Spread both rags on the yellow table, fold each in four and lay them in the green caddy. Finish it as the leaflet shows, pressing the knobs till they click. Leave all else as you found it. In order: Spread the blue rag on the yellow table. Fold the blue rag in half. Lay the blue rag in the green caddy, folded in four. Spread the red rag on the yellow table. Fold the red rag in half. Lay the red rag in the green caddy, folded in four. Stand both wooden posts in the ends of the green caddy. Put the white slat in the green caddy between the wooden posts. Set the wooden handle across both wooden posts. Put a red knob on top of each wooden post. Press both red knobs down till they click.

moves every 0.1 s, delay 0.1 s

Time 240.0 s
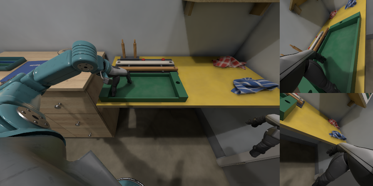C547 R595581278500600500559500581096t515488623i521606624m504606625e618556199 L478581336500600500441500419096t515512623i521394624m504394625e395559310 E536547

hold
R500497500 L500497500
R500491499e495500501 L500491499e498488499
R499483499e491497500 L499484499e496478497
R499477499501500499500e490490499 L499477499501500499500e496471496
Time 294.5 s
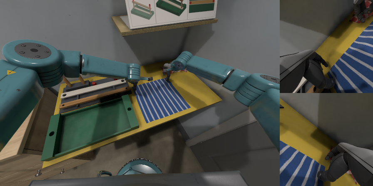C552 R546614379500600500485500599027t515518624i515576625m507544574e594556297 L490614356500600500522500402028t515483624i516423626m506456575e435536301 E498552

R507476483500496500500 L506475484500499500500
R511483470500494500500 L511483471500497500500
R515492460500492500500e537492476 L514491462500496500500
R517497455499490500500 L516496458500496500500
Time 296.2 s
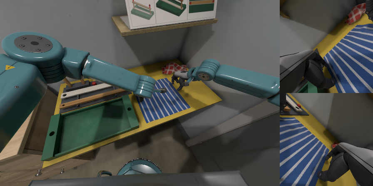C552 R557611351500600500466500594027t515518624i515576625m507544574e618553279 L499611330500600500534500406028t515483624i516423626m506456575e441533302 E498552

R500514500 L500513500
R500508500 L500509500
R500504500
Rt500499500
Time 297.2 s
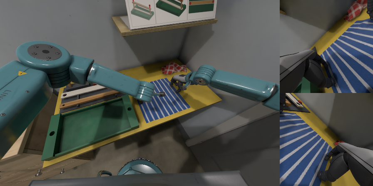C552 R557616352500600500466500594025t515518624i515574625m507544574e617555279 L499616331500600500534500406026t515482625i515426626m506456575e442537302 E498552

Rt500504500i500494500 Lt500495500i500505500
Rt500504500 Lt500495500i500506500
Rt500504500i500494500 Lt500495500i500506500
Rt500504500i500494500 Lt500495500i500506500
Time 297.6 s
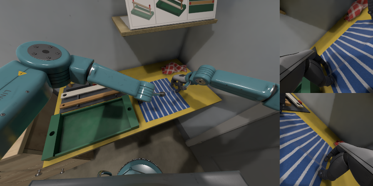C552 R557616352500600500466499594019t515522624i515569626m507544574e617555279 L499616331500600500534500406019t515477625i515429626m506456575e442537302 E498552

Rt500504500i500494500 Lt500495500i500507500
Rt500504500i500493500 Lt500495500i500507500
Rt500504500i501493500 Lt500495500i501508500
Rt500504500i501492499 Lt500495500i501508500
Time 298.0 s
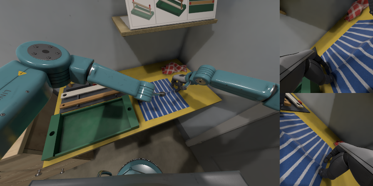C552 R557616352500600501466499594013t515526624i515563626m507544574e617555279 L499616331500600501534501406011t515472625i515435626m506456575e442537302 E498552

Rt500505500i501492499 Lt500495499i501509499
Rt500505500i501493500 Lt500494500i501509499
Rt500505500 Li500503499
Rt500505500i501494499 Lt500496500
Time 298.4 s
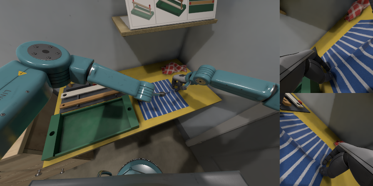C552 R557616352500600500466500594004t515530625i516555626m507544574e617555279 L499616331500600501534501406001t515466625i516444626m506456575e442537302 E498552

Rt500506500i501493498 Lt500494500
Rt500507499i501493498 Lt500494500
Rt500503500 Lt500494500
Rt500506498i500497499 Lt501496499i501503500
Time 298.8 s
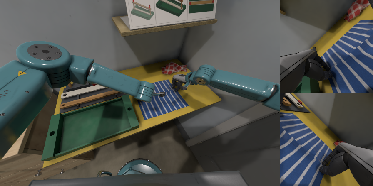C552 R557616352500600500466500594000t515532625i517552626m507544574e617555279 L499616331500600500534500406000t515462625i516442626m506456575e442537302 E498552

Rt501510498i501493498m500500499 Lt501492497i501508498m500500498
Rt501514496i502489496m500500497 Lt501488496i502512496m500500497
Rt501514496 Lt501487496i502513496m500500497
Rt502514496i502489496m500500497 Lm500500497
Rt502514496m500500497 Lm500500497
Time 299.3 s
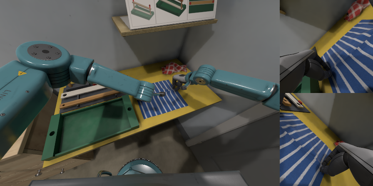C552 R557616352500600500466500594000t514534625i517550625m507544572e617555279 L499616331500600500534500406000t515460625i516444626m506456572e442537302 E498552

Rm500500497 Lm500500497
Rt502515496i502489496m500500497 Lm500500497
Rm500500497 Lm500500497
Rm500500497 Lm500500497
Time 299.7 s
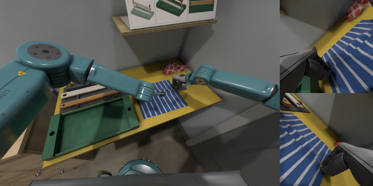C552 R557616352500600500466500594000t514534625i517549625m507544568e617555279 L499616331500600500534500406000t515460625i516444626m506456568e442537302 E498552

Rt502516495i501489495m500500497 Lm500500497
Rm500500497 Lm500500497
Rm500501498
Rt502515496 Lm500499498
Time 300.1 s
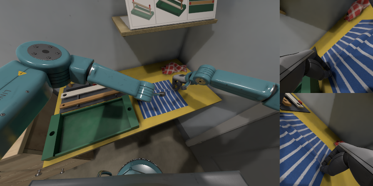C552 R557616352500600500466500594000t514534625i518550625m507544565e617555279 L499616331500600500534500406000t515460625i516444626m506456565e442537302 E498552

Rm500501499
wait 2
R500497502i502487495 L499497501e500494500
R499487505 L498488504
R497472509 L497472508t501487496
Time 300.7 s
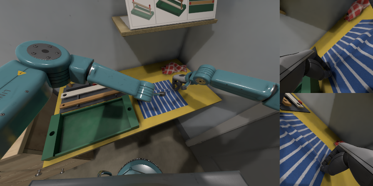C552 R557616352500600500466500594000t514536625i517551625m507545563e617555279 L499616331500600500534500406000t515460625i516444626m506455563e442536302 E498552

R496459512e497482509 L495459511
R495453514e495479511 L494453513500502500500
R495453516500501500500e493481512 L494453515500504500500
R494454518e489483514 L494454517500506500500i502513495
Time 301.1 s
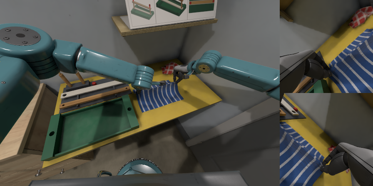C552 R555600356500600500466500594000t514536625i517551625m507545563e616548282 L497600335500600500533500406000t515459625i516444626m506455563e437527301 E498552

R494457517500501500500e488484514 L494457517500508500500
R497469506502501501500e497488504 L498469506502509501500
R503485492504502501500 L502485492504509501500
R510504477506501502500 L509504476506505501500
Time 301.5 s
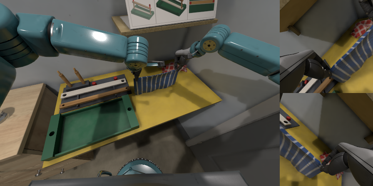C552 R553583362499600501467499594000t514536625i517551625m507545563e613542286 L495583340500600501523501403000t515459625i516444626m506455563e432518299 E498552

R513520467506500502500 L512520467506502501500
R513528465505500502500 L513528465506500502500e523508504
R511530468505500502500 L512529467505500501500
R510530471504500501500 L510530471504500501500
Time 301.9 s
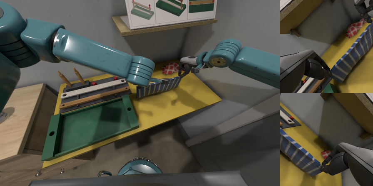C552 R558589351497600509469490594000t514536625i517551625m507545563e622545275 L499589329498600510518510402000t515459625i516444626m506455563e436519299 E498552

R509530474503500501500 L509531474503500501500
R509530475503500501500 L509531475503500501500
R509531476503500501500 L509530476503500501500e519534503
R509530476503500501500 L509529476503500501500e515544502
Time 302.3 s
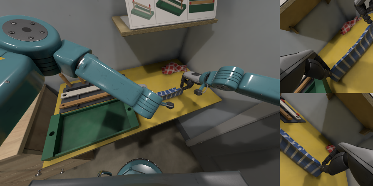C552 R562601339495599515469484594000t514536625i517551625m507545563e629548263 L504602317497599515518516403000t515459625i516444626m506455563e446527301 E498552

R508528477502500501500 L508528477503500500500e512547499
R506521482502500501500 L506522482e509540496
R504515489 L504515489502500500500e504530496
R502508495 L502507495e502518497
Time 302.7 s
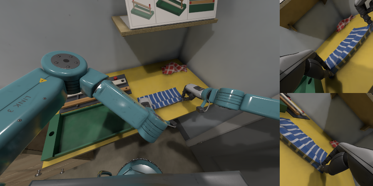C552 R565612330494598519469480593000t514536625i517551625m507545563e632550255 L507613308497598519518520404000t515459625i516444626m506455563e451545301 E498552

Le500506499
hold
hold
hold
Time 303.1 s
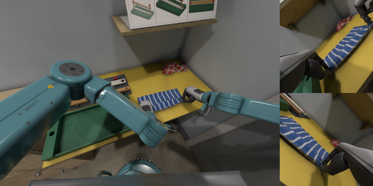C552 R566614329494598519469480593000t514536625i517551625m507545563e632550254 L508614307497598521518521404000t515459625i516443626m506455563e451549300 E498552

Li502512496
Rt502506497i501496498m500499503 Lt501496498i501505498m500500502
Rt501492500i499513501m500499506 Lt501512500i500491500m500501503
Rt501483499i498524500m500498508 L500501500t500522499i499482499m500501509
Rt501481500i498526500m500499506 Lt500523500i499480500m500501505
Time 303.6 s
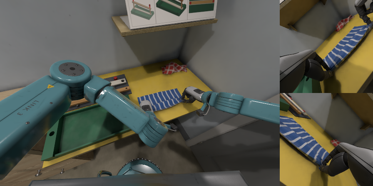C552 R566614329494598519469480593000t514535624i517553625m507544565e632550254 L508614307496598521518521404000t515461625i516443625m506455565e451549300 E498552

Rt500487500i499515499 Lt499515500i499487500
Rt500495500m500500502 Lt500506500m500500504
Rm500501503 Li500499500
hold
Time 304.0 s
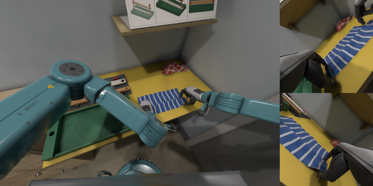C552 R566614329494598519469480593027t515517624i515576625m507543572e632550254 L508615307496598520518521404027t515482625i515424626m507456572e451549300 E498552

hold
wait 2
R500499500500499500500 L500499500
R500495500499497500500 L500495500498502500500t500501499
R501489501498495499500 L500489500497504500500e489496502
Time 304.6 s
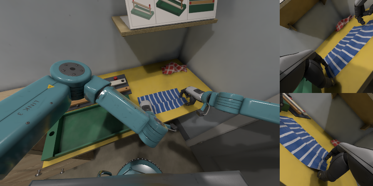C552 R566614329494598519469480593028t515517624i515576625m507544574e632550254 L508614307496598520518521404028t515483625i515424626m506456574e451549300 E498552

R500481501495491498500 L500480501495507500500t501500500
R498475500494487497500 L500475503493511499500t500500501
R495479499496484496500 L503479508494514500500
R491487497498482497500 L506487511496515500500e481489502
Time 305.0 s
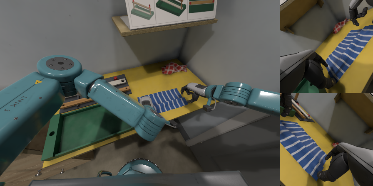C552 R566609329494599514459485590028t515517624i515576625m507544574e632546254 L508608307498599515510515402028t515483624i515424626m506456574e444544301 E498552

R489495496500481497500 L508494514497516501500t500499500e483495501
R487499495501481497500 L508499516498517501500e485495500
R486500495502481498500 L509500516499517500500
R487501495502481498500 L509501516499516500500
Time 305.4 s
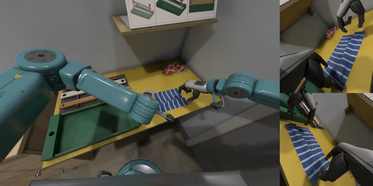C552 R561603327496599511434489574028t515517624i515576625m507544574e632545256 L511603313500600509484509402028t515483625i515424626m506456574e438540302 E498552

R487502495503481498500 L509501516499516500500
R487502495503481497500 L509501516499516501500
R487501495502482497500 L509501516499517501500
R487501495502482498500e495498512 L509502516498517500500
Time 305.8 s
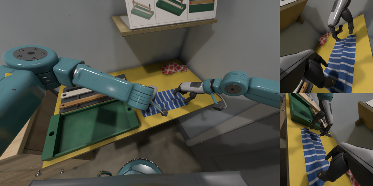C552 R555604325496599514416489553028t515517624i515576625m507544574e631546260 L515604319501600507461507408028t515483625i515424626m506456574e434539301 E498552

R486501495502481498500e494499513 L509502516498516500500e498494500
R487501495502481497500 L509501515499516501500
R487501495502481497500 L510501515499517501500
R487501495502482498500 L510501516499517500500
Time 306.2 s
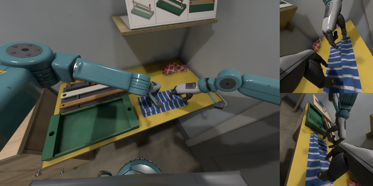C552 R550604323496599515404492527028t515517624i515576625m507544574e628546265 L519605326501600504439504421028t515483625i515424626m506456574e433537301 E498552

R486501495502482498500 L509501516499516500500
R487501495503481498500 L509501516499516501500
R487501495503481497500 L509501516499517501500
R487502495502482497500 L509501516499517501500
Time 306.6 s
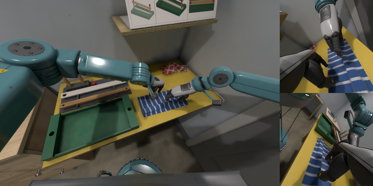C552 R544605321494598518400494500028t515517624i515576625m507544574e625548270 L523605333501600502422502437028t515483625i515424626m506456574e435535302 E498552

R487501495502482498500 L509501516499516500500
R488501496502482498500 L509501514499515500500
R490501496501486498500 L507500511500513501500
R493500498501491499500 L505500507500509501500e510507499
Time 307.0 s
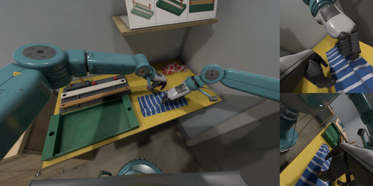C552 R538605318493598519404498473028t515517624i515576625m507544574e620549277 L527605339500600500410500457028t515483625i515424626m506456574e440539302 E498552

R497500499 L502501503500504500500e505502500
L501500501
hold
hold
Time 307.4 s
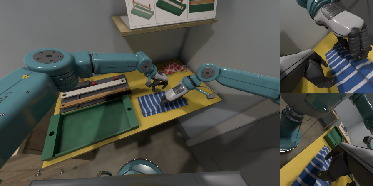C552 R537605318492598519406500465028t515517624i515576625m507544574e619550279 L528605341500600500406500465028t515483625i515424626m506456574e443541302 E498552

R501503497500502500500 L502503497500502500500
R502507494500503500500 L505508493500504500500
R502514493500503500500 L506514492500504500500
R502518495500503500500e502502496 L505518493500503500500
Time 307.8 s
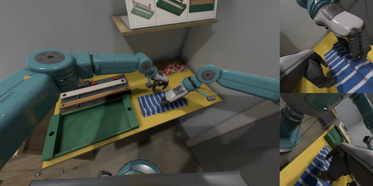C552 R537607317493598520406500467028t515517624i515576625m507544574e620550277 L529607340500600500405500467028t515483625i515424626m506456574e444542302 E498552

R501519497 L503520496500502500500
R501517499500501500500 L502518498
R500514500 L500513500
R500509500 L500508500
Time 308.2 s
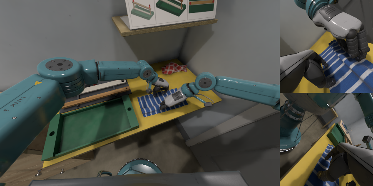C552 R538615315493598520405500470028t515517624i515576625m507544574e620552277 L531615338500600500404500470028t515483625i515424626m506456574e446547301 E498552

L500504500
R500503500
hold
Ri500500501 Lt500500499
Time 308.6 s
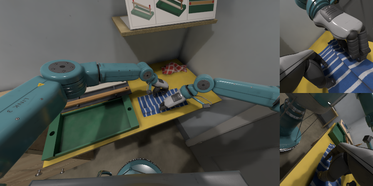C552 R538616316494598520404500470028t514517624i515576625m507544574e620553277 L531616339500600500405500470028t515483625i515424625m506456574e446549301 E498552

Rt501503500i500498500 Lt500496500i500503500
Rt500505500i500495500 Lt500495500i500505500
Ri500495500 Li500505500
Rt501505500 Lt500495500i500505500
Rt501505500i500495500 Lt500495500i500505500
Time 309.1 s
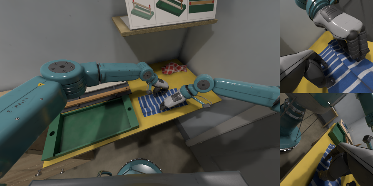C552 R537616316493598520405500470024t514520624i515573625m507544574e620553277 L531616338500600500405500470024t515481625i515427625m507456574e446549301 E498552

Ri500495500 Lt500495500i500506500
Rt501505500i500494500 Lt500495500i500506500
Rt501505500i501494500 Lt500494500i500506500
Rt501505500i501494500 Lt500494500i500507500
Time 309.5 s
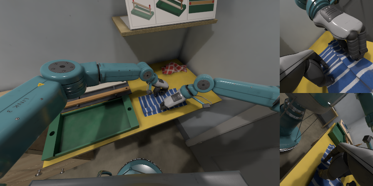C552 R537616316493598520405500470018t514523624i514569626m507544574e620553277 L531616339500600500405500470018t515477625i515432626m507456574e446549301 E498552

Rt501505500i501494500 Lt501494500i501507500
Rt501505500i501494500 Lt500494500i501507500
Rt501505500i501493500 Lt500494499i501508499
Rt501505500i501493500 Lt500493499i501508499
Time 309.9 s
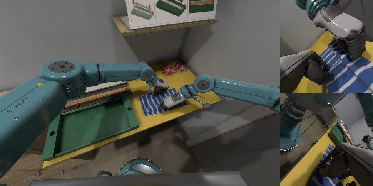C552 R537616316493598520405499470011t514528625i515563626m507544574e620553277 L531616339500600500405501470009t515471625i515439626m507456574e446549301 E498552

Rt501505500i501492500 Lt500494500i501507500
Rt500505500i501492499 Li501506500
Rt500505500i501491499 Lt500495500i501507499
Rt500506499i501491498 Lt500493499i501508497
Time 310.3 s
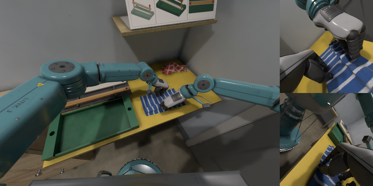C552 R537616316493598520405499470002t515533625i516557626m507544574e620553277 L531616339501600500405501470001t515467625i516445627m507456574e446549301 E498552

Rt500507499i500497499 Lt500495499i500504499
Rt500505499 Lt501493498i501506498
Rt501506498i501492498 Lt501489497i502510497m500500497
Rt501509497i502488496m500500497 Lt501487496i502513496
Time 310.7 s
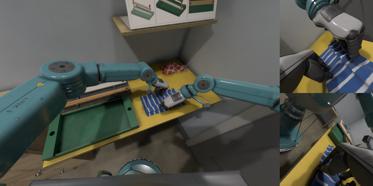C552 R537616316493598520405499470000t514535625i516556626m507544574e620553277 L531616338500600500405500470000t515466625i516448626m507456574e446548301 E498552

Rt502512496i503485495 Lm500500497
R501503500500500499500i503486495m500500497 Lt501487496m500500497
Rt502514496i502487495m500500497 Lm500500497
Ri501487495m500500497 Lm500500497
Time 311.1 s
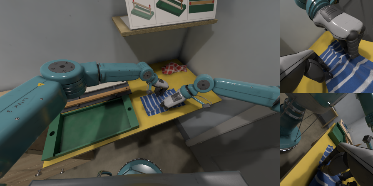C552 R537616316494598520404500470000t515535625i518550625m507544571e620553277 L531616338500600500405500470000t515465625i517449626m507456570e446548301 E498552

Rm500500497 Lm500500497
Rt502515496m500500497 Lm500500497
Rm500500497 Lm500500497
Rm500500497 Lm500500497
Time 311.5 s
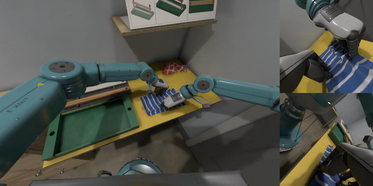C552 R537616316494598520405500470000t514535625i517550625m507544567e620553277 L531616338500600500405500470000t515465625i517449626m507456566e446548301 E498552

Rt502516496m500500497
Lm500499498
Rm500501498
Rt503516495i502487495
hold
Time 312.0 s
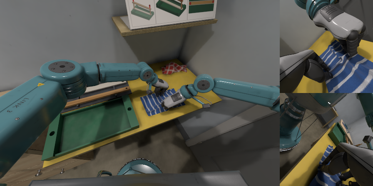C552 R537616316494598520404500470000t513535625i517550625m507545563e620553277 L531616338500600500405500470000t515465625i517449626m507455563e446548301 E498552

hold
R502495500 L499496500
R502485499 L500485499
R501468498 L501468498e495478503
R500455496 L500455497e494470503
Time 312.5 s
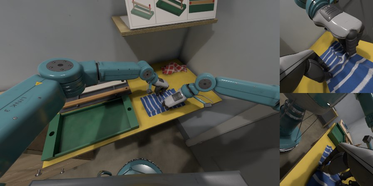C552 R538614315494598520405500470000t513535625i517550625m507545563e620552276 L531615338500600500405500470000t515465625i517449625m507455563e445547301 E498552

R499449496 L498449496e491468501
R495450495 L495449494e488469500
R486454492499499500500 L486453492499499500500e481472499
R476458490499498500500 L475459490e472473497
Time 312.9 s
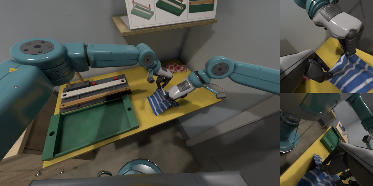C552 R537593313494598520404500470000t513535625i517550625m507545563e622544276 L530593336500600500405500470000t515465625i517449625m507455563e441533302 E498552

R467466489500498500500 L465466488500498500500
R460474487500498500500 L458474486500497500500
R456481486500497500500e471486529 L454482486
R454488485 L452488485499498500500
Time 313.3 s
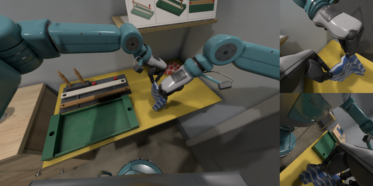C552 R524578309494598520405500468000t513535625i517550625m507545563e615539284 L516578331500600501406500467000t515465625i517449625m507455563e426523299 E498552

R453497484 L452496484
R453504483500499501500 L452505483e456500480
R454512484 L453513484
R455518484 L454518484
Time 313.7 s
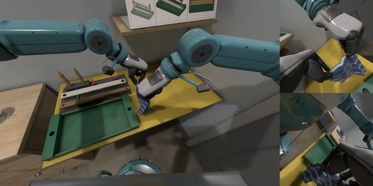C552 R504576302493598520406501466000t513535625i517550625m507545563e600535296 L496575324500600500406501465000t515465625i517449625m507455563e406521291 E498552

R456523484 L455524484
R457525484e457508515 L457526484
R459528485 L460528485
R462530486 L461530486e472514472
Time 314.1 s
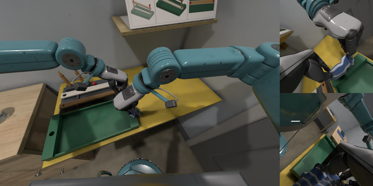C552 R485585295493598520406500465000t513535625i517550625m507545563e581538304 L477585317501600500406501466000t515465625i517449625m507455563e389527280 E498552

R464531487 L463530487
R466530488500500500500 L466530488
R468530489 L468530488
R470530489 L470529489
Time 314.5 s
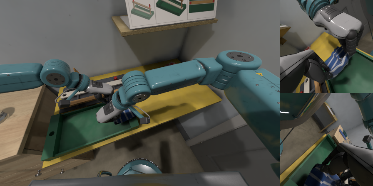C552 R469597289493598519406500465000t513535625i517550625m507545563e564545306 L461597311501600500406501465000t515465625i517449625m507455563e378534268 E498552

R472529490 L472528490
R475527491 L474526491
R481520493 L480521493
R487513495 L487514495500499501500
